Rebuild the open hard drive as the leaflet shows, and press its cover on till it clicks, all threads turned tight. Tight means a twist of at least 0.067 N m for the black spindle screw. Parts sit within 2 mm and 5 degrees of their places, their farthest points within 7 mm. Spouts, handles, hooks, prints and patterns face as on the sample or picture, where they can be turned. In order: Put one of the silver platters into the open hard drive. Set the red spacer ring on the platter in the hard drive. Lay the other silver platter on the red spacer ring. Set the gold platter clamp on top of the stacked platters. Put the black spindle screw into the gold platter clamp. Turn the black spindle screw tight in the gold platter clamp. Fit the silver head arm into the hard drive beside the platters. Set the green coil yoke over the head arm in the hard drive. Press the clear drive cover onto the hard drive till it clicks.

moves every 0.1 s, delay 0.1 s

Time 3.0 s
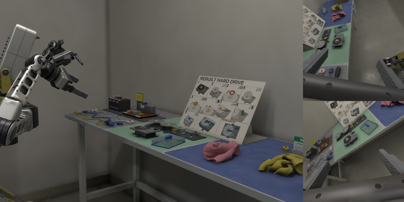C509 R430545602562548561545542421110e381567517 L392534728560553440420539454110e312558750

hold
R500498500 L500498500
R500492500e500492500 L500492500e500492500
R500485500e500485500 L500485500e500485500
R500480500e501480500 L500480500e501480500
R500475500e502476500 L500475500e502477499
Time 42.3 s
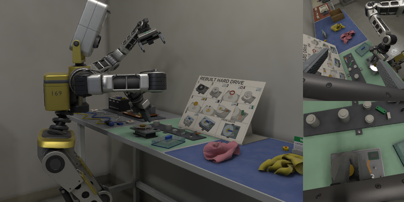C509 R499599691539586533568497427018e505539608 L504504731530553421408539492110e440528784

R536505491490485505500
R536504492490485505500
R536505491490485505500
R536505491491485505500
R536505491490485505500
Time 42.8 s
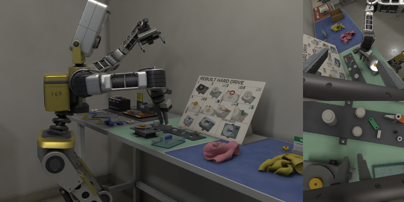C509 R521602686520595524587494452018e504536603 L504503731530553421408539492110e440528784

R536505491490485505500
R536505492490485505500
R537505491490485504500
R536504491490485504500
R533505491491487504500
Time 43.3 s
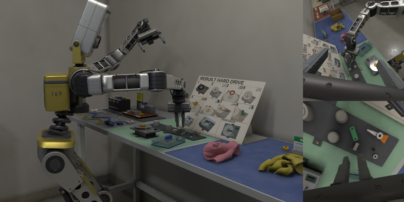C509 R539604682506599510597496477018e505539611 L504504731530553421408539492110e440528784

R528506492493489503500
R517510495496493502500
R507513498
R502508499
hold
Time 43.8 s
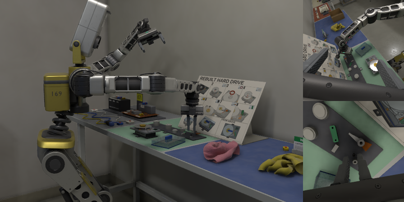C509 R551609678499600500600501493018e504544624 L504504731530553421408539492110e440528784

R501500500
hold
hold
R499504500
R499508500
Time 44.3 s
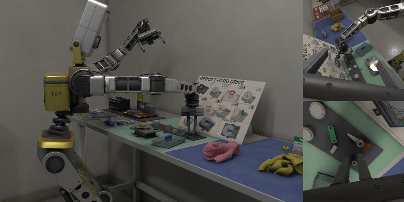C509 R551609679500600500600500493018e504544624 L504504731530553421408539492110e440528784

R500509500
R500507501
R500505501
hold
hold
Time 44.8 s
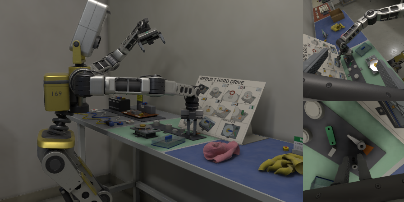C509 R551613679500600500600500493018e504546625 L504504731530553421408539492110e440528784

R500499500500500500496
hold
R500500500500500500496
R500500500500500500496
R500500500500500500497
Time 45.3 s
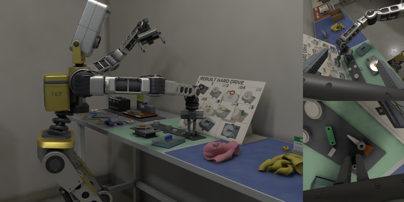C509 R551613679500600500600500493010e504546625 L504504731530553421408539492110e440528784

R500500500500500500497
hold
hold
R500500500500500500497
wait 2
R500494500
